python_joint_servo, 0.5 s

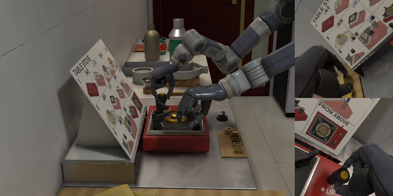R joints -7 50 -46 77 3 -93 56, 563 36 113, 1 0 -100, 99 -13 1, 16, tips 15 26 124, 15 68 125, 7 45 63, -10 43 56, -22 42 51. L joints 89 102 -122 117 -10 -31 101, 477 401 163, 43 21 -88, -90 4 -43, 9, tips 15 -30 125, 15 -64 126, 7 -44 74, -10 -40 66, -22 -39 59. Torso joints 553. Base. Camera 485 1432 605, 9 -94 -34, -100 -8 -3
right.servo_j([-0.119, 0.878, -0.802, 1.348, 0.059, -1.615, 0.976])
right.gripper.move(0.016)
right.move_thumb(0.015, 0.026, 0.124)
right.move_index(0.015, 0.068, 0.125)
right.move_middle(0.007, 0.045, 0.063)
right.move_ring(-0.010, 0.043, 0.056)
right.move_little(-0.022, 0.042, 0.051)
left.servo_j([1.559, 1.785, -2.135, 2.048, -0.168, -0.540, 1.758])
left.gripper.move(0.009)
left.move_thumb(0.015, -0.030, 0.125)
left.move_index(0.015, -0.064, 0.126)
left.move_middle(0.007, -0.044, 0.074)
left.move_ring(-0.010, -0.040, 0.066)
left.move_little(-0.022, -0.039, 0.059)
torso.move(0.553)
base.move(0.000, 0.000, 0.000)

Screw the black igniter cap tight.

right.servo_j([-0.482, 1.124, -0.607, 0.736, -0.110, -1.982, 1.807])
right.gripper.move(0.001)
right.move_thumb(0.016, 0.038, 0.121)
right.move_index(0.017, 0.053, 0.121)
right.move_ring(-0.010, 0.044, 0.055)
right.move_little(-0.021, 0.042, 0.051)
left.servo_j([1.560, 1.781, -2.137, 2.050, -0.172, -0.542, 1.757])
left.gripper.move(0.010)
left.move_thumb(0.015, -0.029, 0.125)
left.move_middle(0.006, -0.044, 0.074)
left.move_little(-0.021, -0.039, 0.059)
torso.move(0.554)
